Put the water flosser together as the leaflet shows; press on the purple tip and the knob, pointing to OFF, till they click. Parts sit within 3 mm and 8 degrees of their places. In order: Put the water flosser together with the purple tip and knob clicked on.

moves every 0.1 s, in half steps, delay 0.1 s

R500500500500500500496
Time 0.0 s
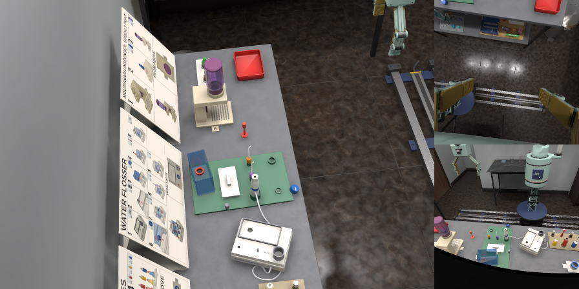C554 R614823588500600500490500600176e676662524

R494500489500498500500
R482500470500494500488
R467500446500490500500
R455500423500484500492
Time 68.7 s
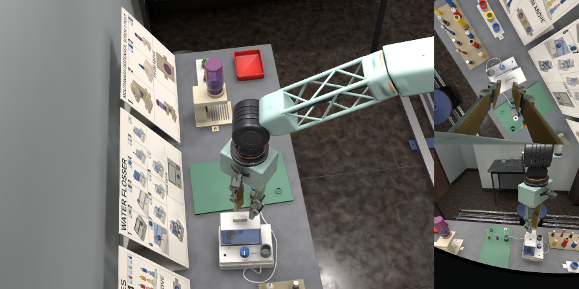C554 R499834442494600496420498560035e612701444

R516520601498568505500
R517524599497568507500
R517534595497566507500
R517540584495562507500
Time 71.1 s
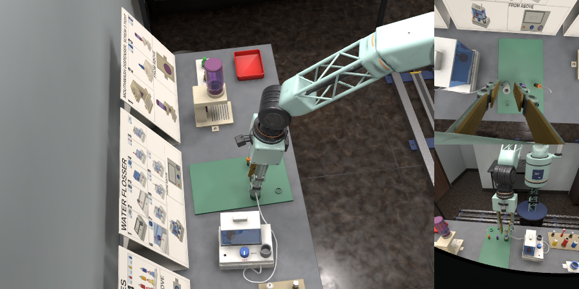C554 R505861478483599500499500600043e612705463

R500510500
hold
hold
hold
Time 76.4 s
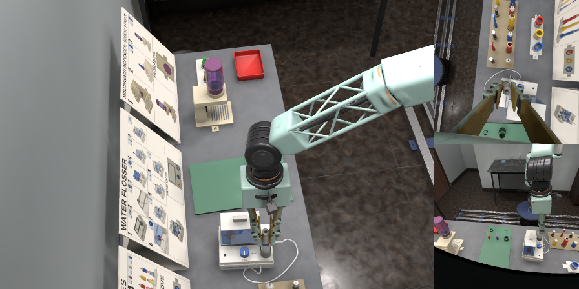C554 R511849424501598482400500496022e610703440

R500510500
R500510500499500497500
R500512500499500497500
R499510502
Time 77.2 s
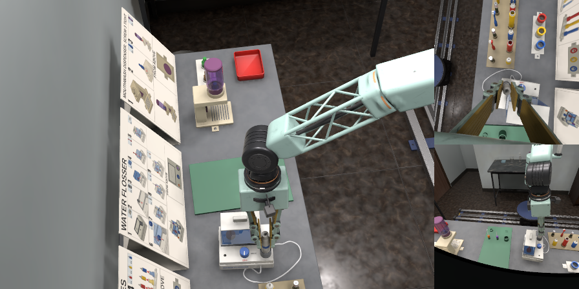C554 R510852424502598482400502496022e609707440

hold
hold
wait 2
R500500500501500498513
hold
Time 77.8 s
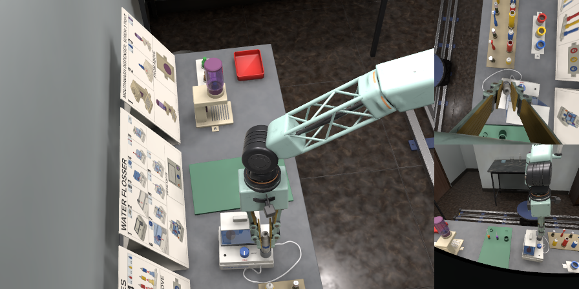C554 R510852424503598482400502496022e609707440

hold
hold
hold
hold
hold
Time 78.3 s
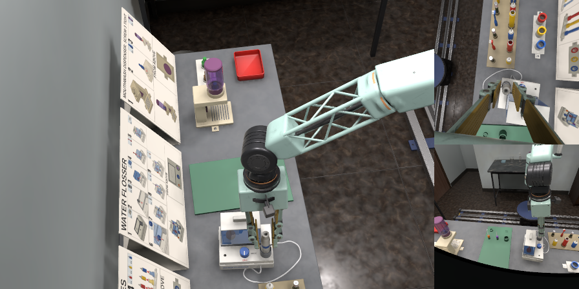C554 R510852424503598482400503496036e609707440

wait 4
R500480500
R500458500
R500430500
R500420500
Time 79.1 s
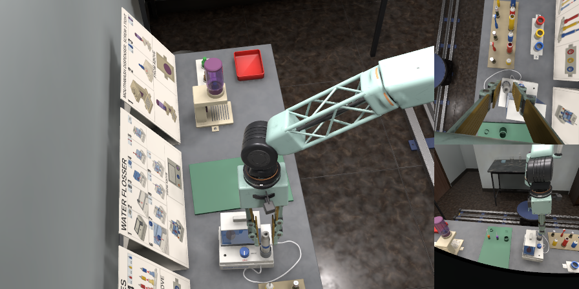C554 R511846424503598482400502496036e610705440

R500414504500500500500
R499420517500502500500
R495450555501508498500
R491484590501514498500
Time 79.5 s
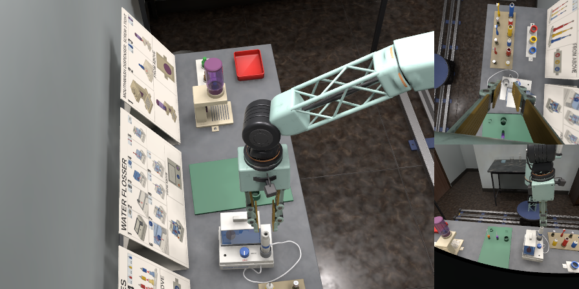C554 R510829427501598482400501498036e615695441

R488506611500518500500
R490512612500518500500
R489518609500518500500
R489524609500518500500
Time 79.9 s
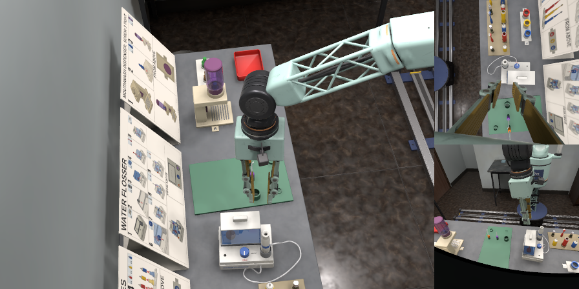C554 R508829449500598482401502510036e615696452

R490530607501518503500
R489530604503518503500
R490538603503518503500
R489548598501518503500
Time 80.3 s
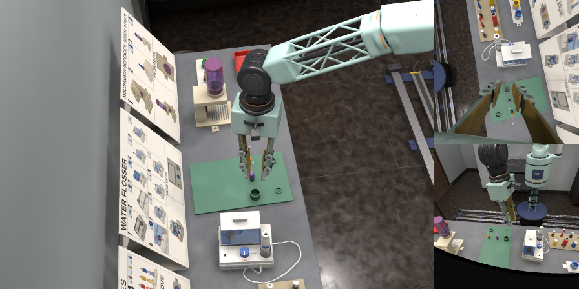C554 R505836472497598482403501523036e613702466

R490554592501518503500
R490560581501516503500
R493556556503512503500
R496542533503510503500
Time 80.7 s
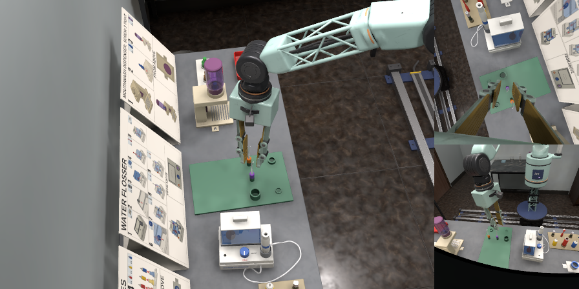C554 R503847490495598482406501535036e611712478

R499522513
hold
hold
hold
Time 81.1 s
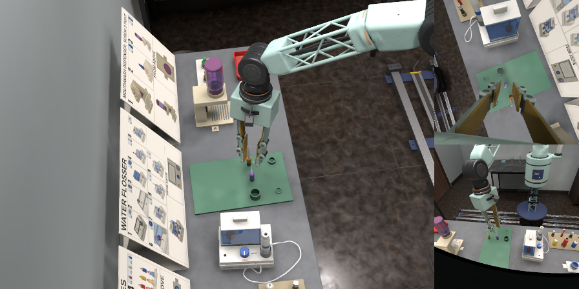C554 R503852493493598483407500538036e610715480

hold
hold
hold
R500522500501500498500
R500544500501500498497
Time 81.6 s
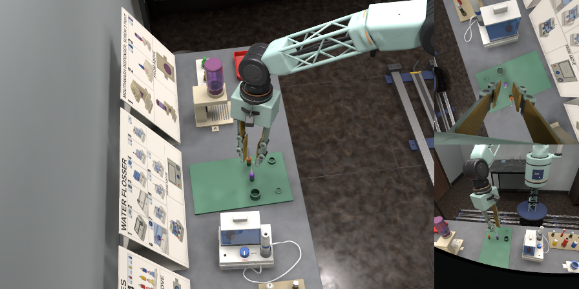C554 R503851493493598483407500538036e611714480

R497566501
R499568502
R500570500
R501566498
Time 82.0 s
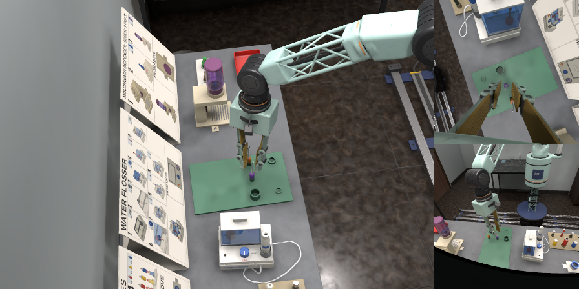C554 R503863493494598484407501538033e608723481

R500546500
R500528500
R502512501
hold
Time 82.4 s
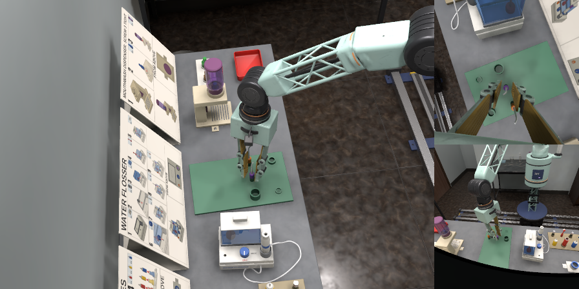C554 R503873493494598484407501538033e606729481

R500500500
hold
hold
R500500500500500500467
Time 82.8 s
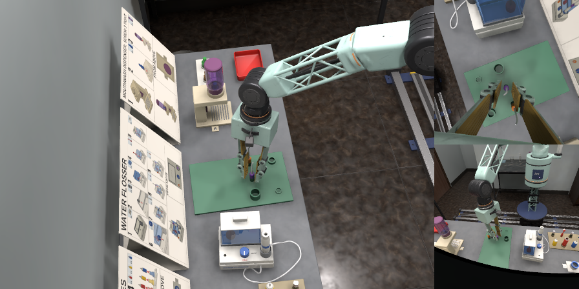C554 R503874493494598484407500538033e606729481

hold
hold
hold
hold
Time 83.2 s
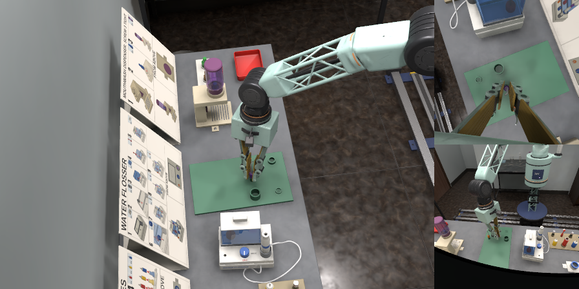C554 R503874493494598484407500538015e606729481

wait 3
R500484500
R500466500
R500450500
R499446497501500498500
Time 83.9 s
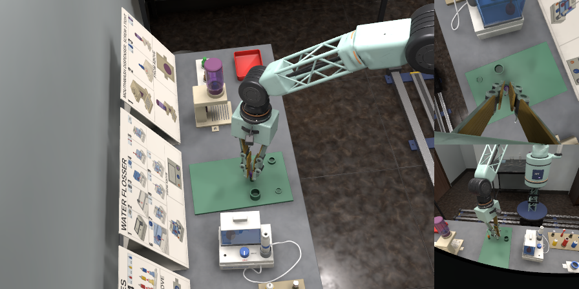C554 R503871493493598484407500538014e606726481

R501440483499502497500
R502432466
R505428445501504498500
R507432429501504498500
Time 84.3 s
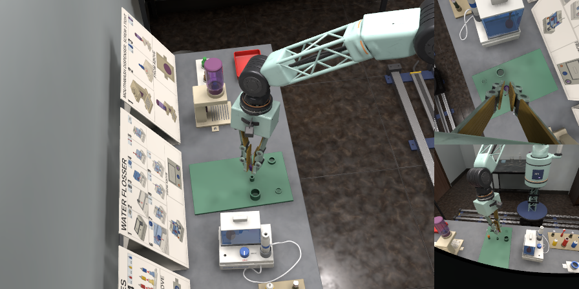C554 R503858490493598484408500539014e609717478

R510438417499504497500
R510444413
R508452407499502497500
R507458405499504497500
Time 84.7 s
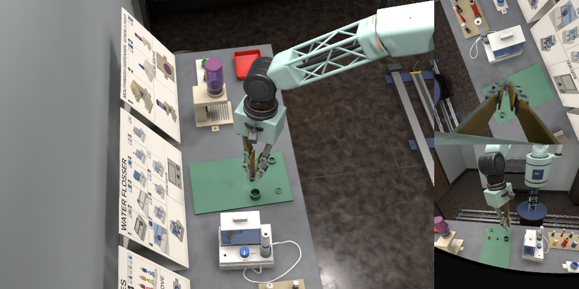C554 R505845473492598484409499542014e613703468

R508462403499504497500
R511468402496504498500
R511474400496504498500
R511478400
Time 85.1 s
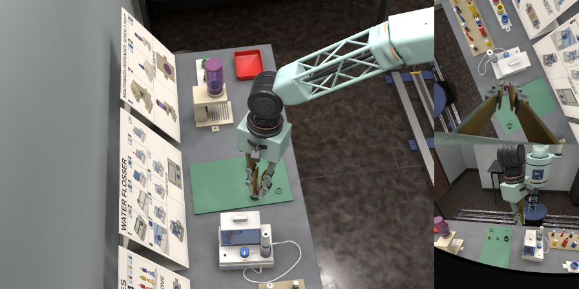C554 R507837453492599485411500545014e616695455

R510484399498502499500
R510492404498504499500
R506500426498504499500
R504506451
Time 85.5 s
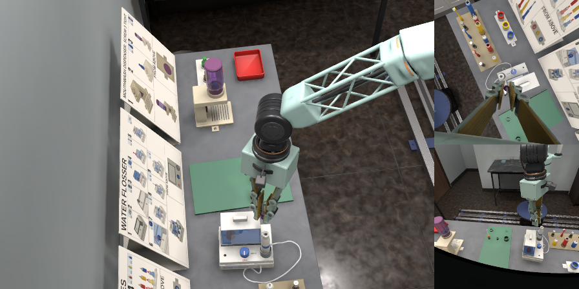C554 R510833432492598485412500547014e618690443

R502506477
hold
hold
hold
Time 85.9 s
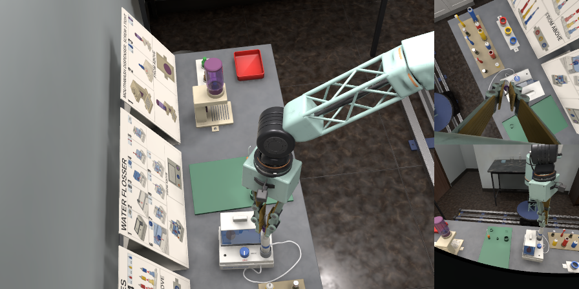C554 R510834425492598484412501548014e618690439

hold
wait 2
R503502499
R503506499499498502500
R503510499
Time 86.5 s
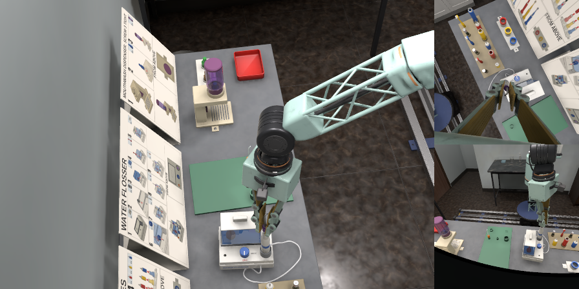C554 R510834425492598484412501548014e618690440

R500510500
R500510500497500501500
R500510500
R500510500
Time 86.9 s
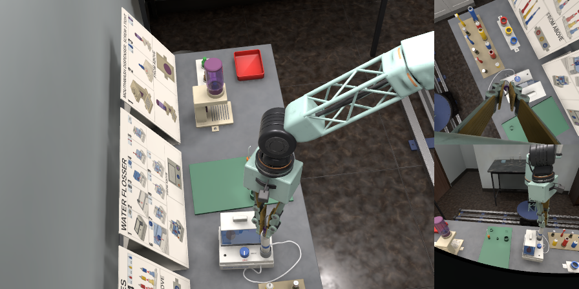C554 R511836425492598483412501547014e618690440

R500510500
R500514500
R501516498
R501516498
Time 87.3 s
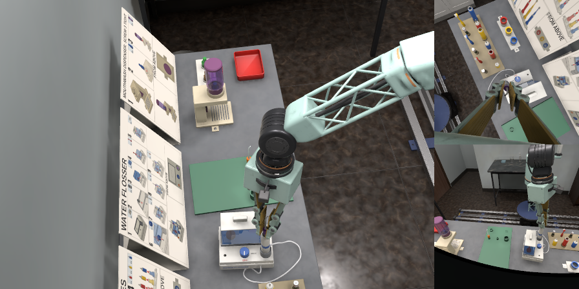C554 R511838425491598482412501547014e617691440

R501516498
R500520500
R500522500
R501524498
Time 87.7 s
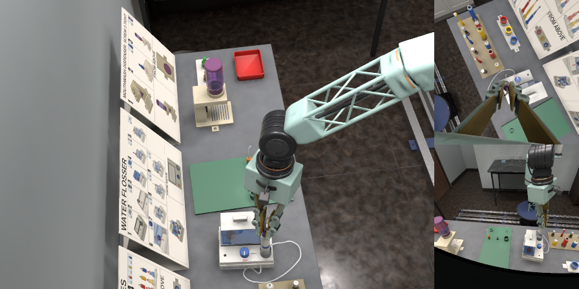C554 R510839425491598482412500547014e617692440

R503522499
R503524499
R498502499
R500502500
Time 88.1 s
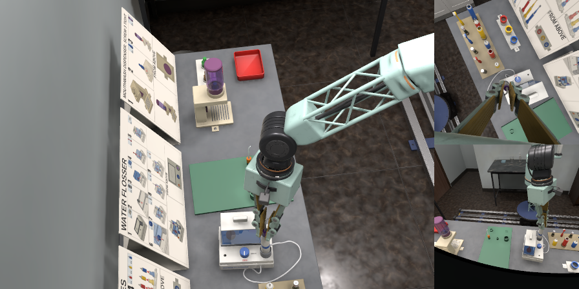C554 R511840425491598482412500547014e617692440

hold
hold
hold
hold
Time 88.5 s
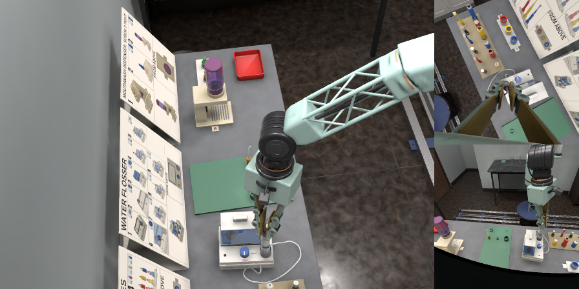C554 R510840425491598482412501547014e617692440

R500502500500500500515
hold
hold
R503504499
hold
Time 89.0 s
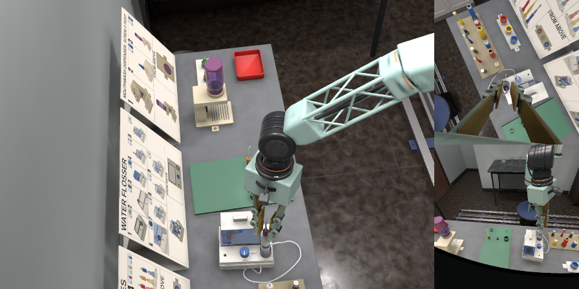C554 R510840425491598482412501547029e617692440

hold
hold
hold
R500478500
R500456500
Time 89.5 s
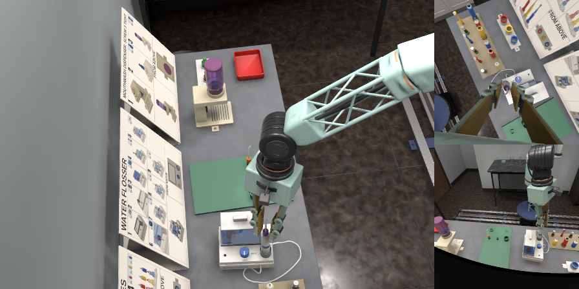C554 R511840425491598482412501547029e617692440

R500428500
R498416499
R500408500
R499410506501500498500
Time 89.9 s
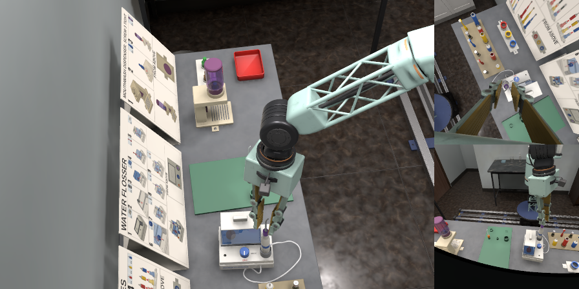C554 R511827425491598482412500547029e621685440

R496430533502506496500
R491458564502514495500
R487490593503520493500
R487512608503524493500
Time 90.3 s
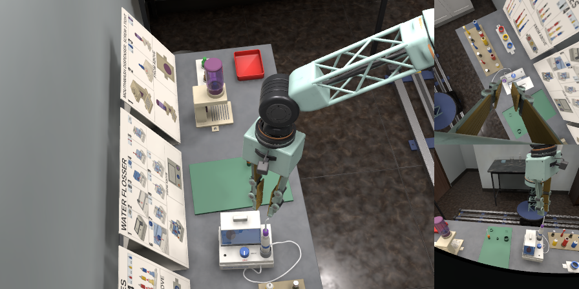C554 R510812431491598484414500551029e625680443

R487524613503526493500
R489528613503526493503
R488534611505526493500
R487540608507526494500
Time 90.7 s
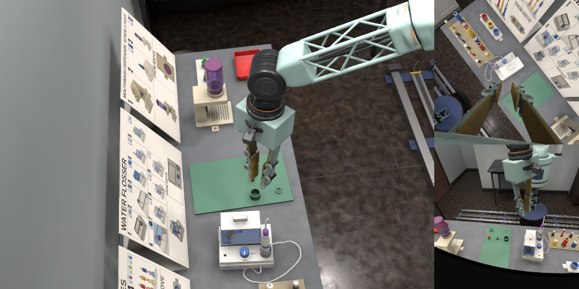C554 R507815454494599487425504566029e621687454

R488542606506526496500
R488546606508526497500
R489552604508526497500
R489558598508526497503
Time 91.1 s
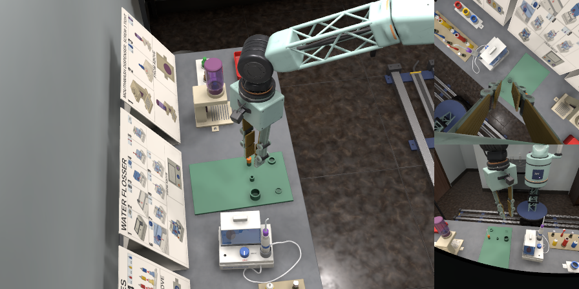C554 R505824477496600491439505579032e616697465

R489564594508526497500
R491572590508526497500
R491580579508526497500
R492584567509524500500
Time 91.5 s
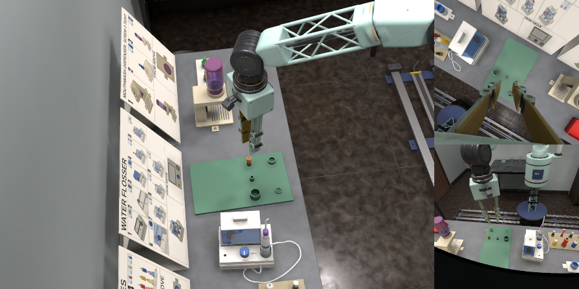C554 R502837497499600495456504590035e611711476

R495570546509518500500
R498550525506512501500
R498526510
R498508504
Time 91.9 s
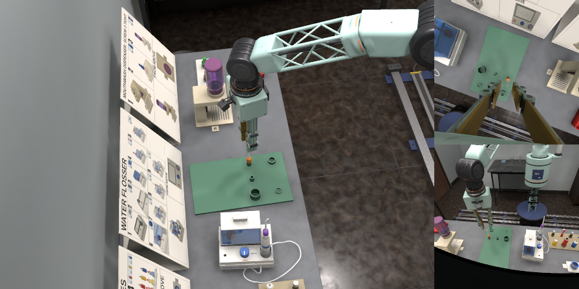C554 R501851508501600498469502595035e607724481

hold
hold
hold
hold
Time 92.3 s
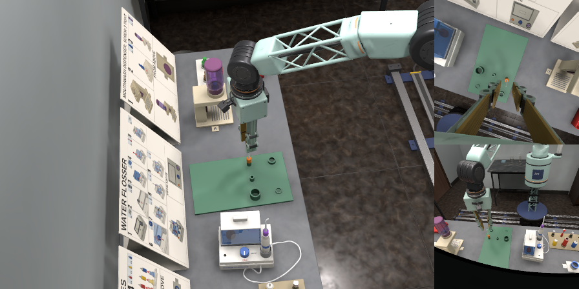C554 R501852508500600499469500595035e607724480

hold
R500522500500502500500
R500544500502502501500
R498564499
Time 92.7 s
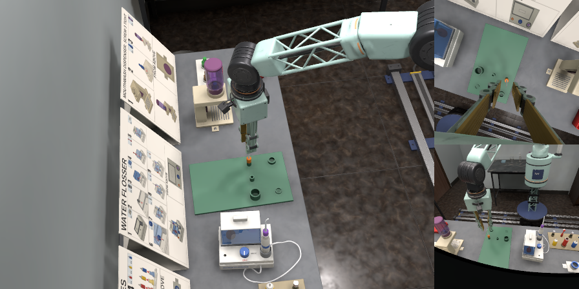C554 R501855508500600500470500595035e607724480

R498568499
R500568500
R500564500
R500544500
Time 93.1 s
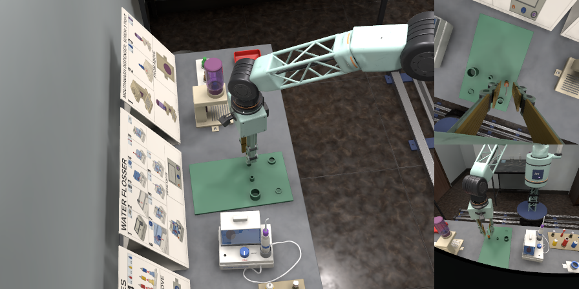C554 R501869508500600500470500595035e604733481

R500528500
hold
hold
R500498500
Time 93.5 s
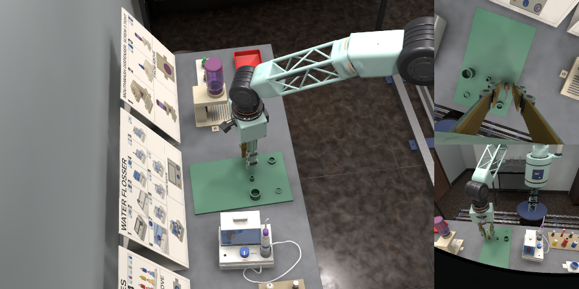C554 R501874508500600500470500595035e603737481

hold
hold
R500500500500500500465
hold
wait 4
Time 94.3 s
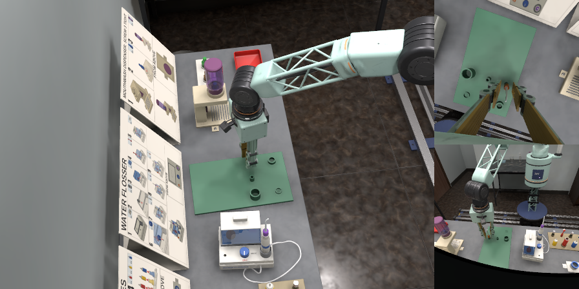C554 R501874508500600500470499595031e603736481

hold
hold
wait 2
R500482500
R500464500
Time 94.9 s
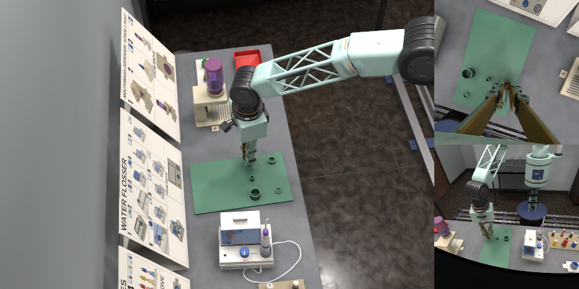C554 R501874508500600500470499595014e603736481

R500448500
R501448498500502500500
R497438488498514499500
R493428471498530499500
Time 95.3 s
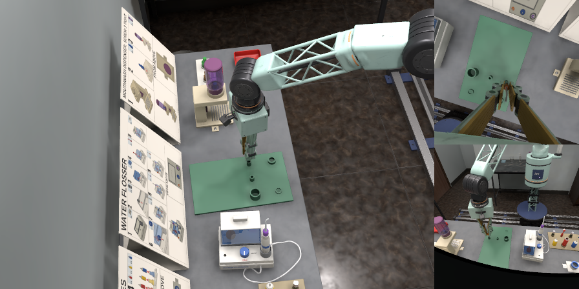C554 R501865508499600501470499595014e605730480

R488426449499542497500
R483426429499550497500
R480432417501552498500
R477442409499554497500
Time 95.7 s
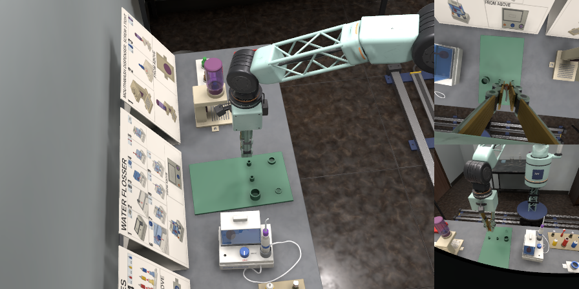C554 R499850498499600500499500600014e607721474

R477452404499554497500
R476460402496554498500
R475464399498554499500
R475470397498554499500
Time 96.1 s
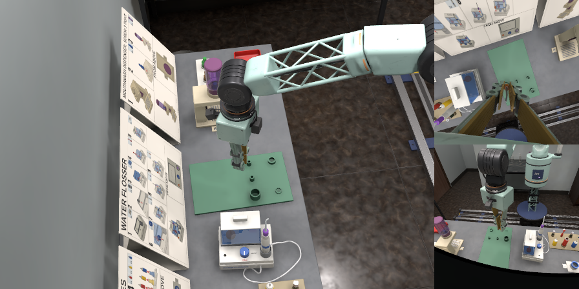C554 R494839478500600501538500592014e606717462

R474476395498552499500
R474482395498552499500
R473488392498554499500
R473496392498554499500
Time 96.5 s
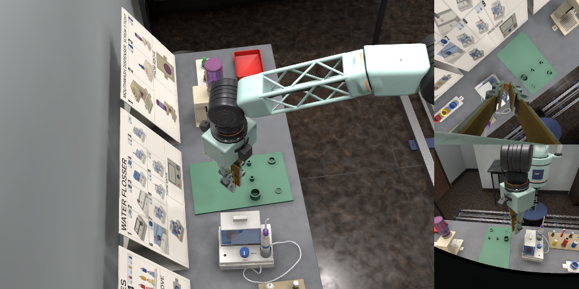C554 R489833456500600501571499570014e603720449

R475504393497554501500
R475514397497552501500
R477530409497546501500
R481546430497538501500
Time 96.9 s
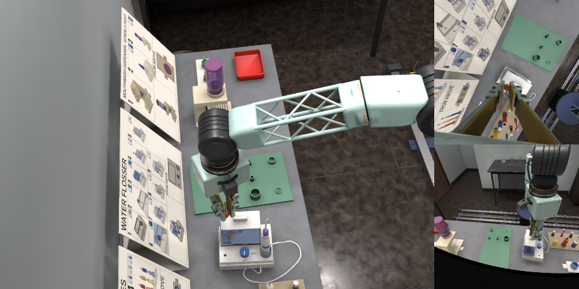C554 R484833433501600500593499537014e600730436

R489558460497524501500
R496564489
R497564501
R499564502
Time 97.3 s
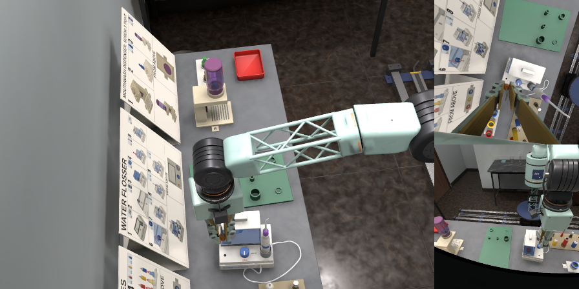C554 R482844424501600500598499518014e597742431

R500562500
R499562502
R497556501
R499544502
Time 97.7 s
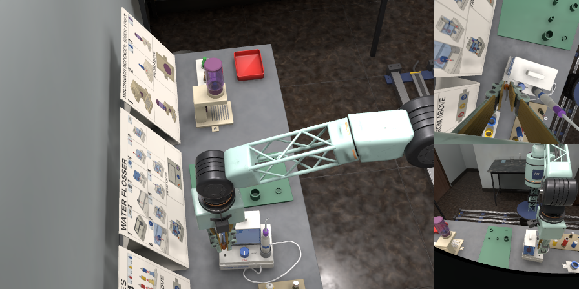C554 R482857424501600499598499519014e596748431

R500524500
hold
R500498500
hold
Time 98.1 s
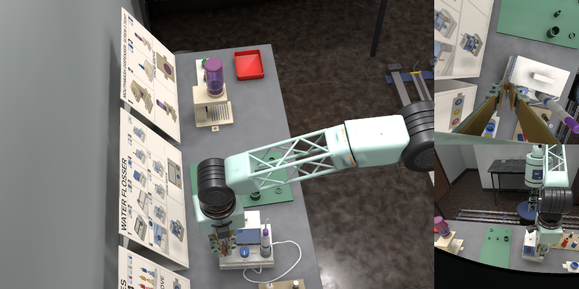C554 R481863424500600499598500519014e596750431

hold
hold
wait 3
R501502498
R501506498
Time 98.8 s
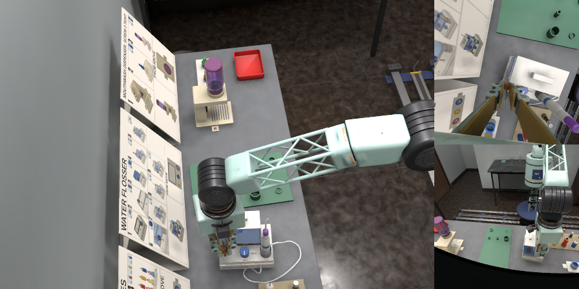C554 R481863424500600499598500519014e596750431

R501510498
R501512498
R501510498
R500508500
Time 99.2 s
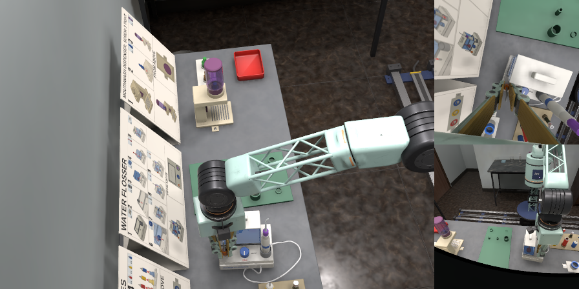C554 R482865423500600499598500519014e596751431

R500508500
R500510500
R500510500
R500510500
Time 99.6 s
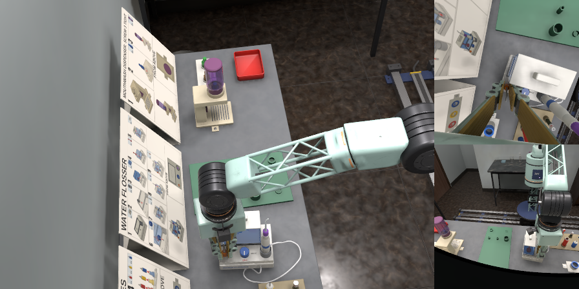C554 R482867423500600499598500519014e595752431

R500508500
hold
R500500500
hold
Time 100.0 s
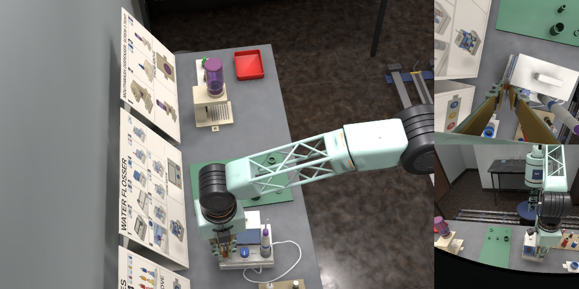C554 R482868423500600499598500519014e595753431

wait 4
R500500500500500500515
hold
hold
hold
